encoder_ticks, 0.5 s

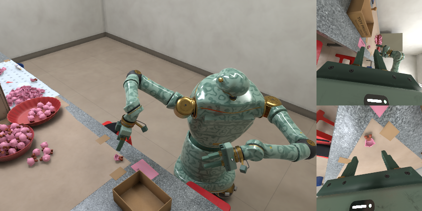R joints 78 125 -44 122 -120 104 -117, 375 -583 104, 9 -36 -93, 100 3 8, 70. L joints 113 12 -78 98 103 -33 73, 550 -199 151, 2 -96 -29, -31 -28 91, 28. Torso joints 51. Camera 1239 -470 945, -81 7 -58, 6 100 3
2935,3471,1549,3436,683,3233,713,70,3330,2185,1162,3161,3219,1668,2881,28,51

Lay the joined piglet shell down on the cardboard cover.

2942,3490,1567,3465,679,3235,730,70,3331,2185,1161,3162,3218,1668,2882,28,51
